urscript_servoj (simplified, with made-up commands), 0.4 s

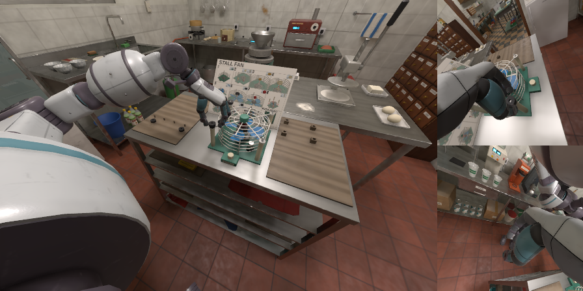R joints 167 53 -136 89 -46 115 32, 620 -439 284, 0 0 -100, -100 9 0, 36, tips 21 30 153, 30 86 155, 6 86 155. L joints 17 77 28 124 97 -72 -19, 545 416 147, 0 1 -100, -68 73 1, 36, tips 22 -29 154, 30 -86 155, 6 -86 155. Torso joints 362. Base. Head 45 45. Camera 216 57 495, 50 50 -70, 71 -71 0
right: servoj([2.9146, 0.9260, -2.3776, 1.5581, -0.7962, 2.0112, 0.5624])
right: rq_move(179)
right: set_thumb([0.021, 0.030, 0.153])
right: set_index([0.030, 0.086, 0.155])
right: set_middle([0.006, 0.086, 0.155])
left: servoj([0.2931, 1.3366, 0.4811, 2.1596, 1.6884, -1.2582, -0.3297])
left: rq_move(177)
left: set_thumb([0.022, -0.029, 0.154])
left: set_index([0.030, -0.086, 0.155])
left: set_middle([0.006, -0.086, 0.155])
set_torso([0.362])
set_base([0.000, 0.000, 0.0000])
set_head([0.7835, 0.7799])

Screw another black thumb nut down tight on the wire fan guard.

left: servoj([0.2350, 1.3216, 0.5315, 2.3520, 1.1951, -1.3295, 0.5391])
left: rq_move(178)
left: set_thumb([0.021, -0.030, 0.154])
set_base([0.000, 0.000, 0.0002])
set_head([0.7814, 0.7799])
